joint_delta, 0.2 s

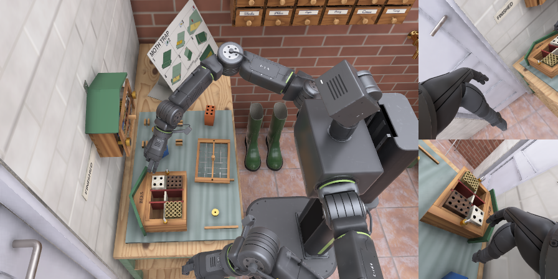R joints 101 32 -107 84 104 -41 -27, 615 -69 932, 22 -8 -97, 35 94 0, 67, tips 13 -1 105, 20 79 106, 5 79 106, -8 35 54, -18 32 49. L joints 162 75 -129 113 96 -82 34, 447 352 1139, 0 0 -100, -100 0 0, 81, tips 13 11 103, 20 -89 104, 6 -90 105, -8 -34 56, -18 -33 50. Torso joints 646. Base. Camera 457 539 1953, -3 -56 -83, -100 4 1

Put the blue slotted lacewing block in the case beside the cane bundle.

R564537412565361533777502t500499500i500501500m500501500r500499501l500500500 L499501499502498501501500t500500500i500500500m500500500r500500501l501500500 T501 B500500500
